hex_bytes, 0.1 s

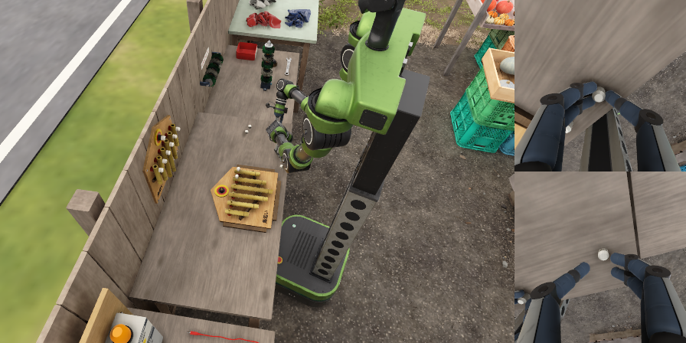R 175 1374 1425, 0 100 0, 33 0 94, 29, tips 0 -24 146, 12 23 146, -12 23 146. L 200 1408 1221, 0 100 0, 86 0 51, 11, tips 0 15 145, 12 -13 147, -12 -14 146. Base. Camera 2225, 3 79 61, 100 -4 0

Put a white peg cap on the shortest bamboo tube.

800800800800800800C418008008008008008008008008007FF8047ED800800800FFF800800800800800800800800800800800800
